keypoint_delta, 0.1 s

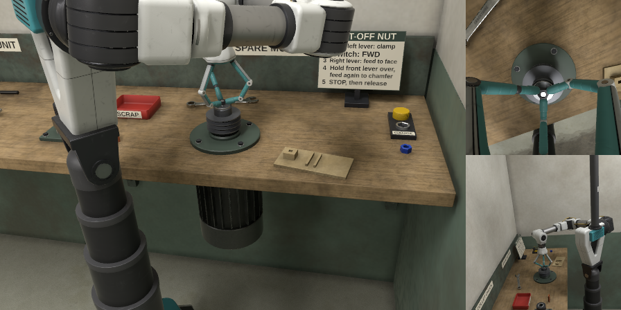R -58 516 1098, 0 100 1, 37 1 -93, 15, tips 0 -14 166, 11 7 166, -12 7 167. Base. Camera 598, -3 51 86, 100 6 0

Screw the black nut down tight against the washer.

R499500501520499487483499513t500505497i495496497m506496496 B500500500
